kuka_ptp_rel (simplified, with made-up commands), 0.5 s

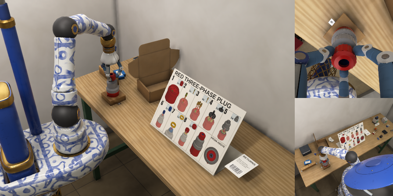R joints -62 20 -22 103 9 58 104, 373 305 1005, 0 0 -100, 39 -92 0, 38, tips 0 -27 146, 24 13 146, -23 13 146. Torso joints 533. Base. Camera -124 -1140 1980, 35 72 -59, 89 -45 -2

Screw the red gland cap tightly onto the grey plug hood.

PTP_REL {A1 -8.18, A2 1.73, A3 -10.64, A4 0.00, A5 4.84, A6 0.38, A7 55.95}
GRIP(23.0)
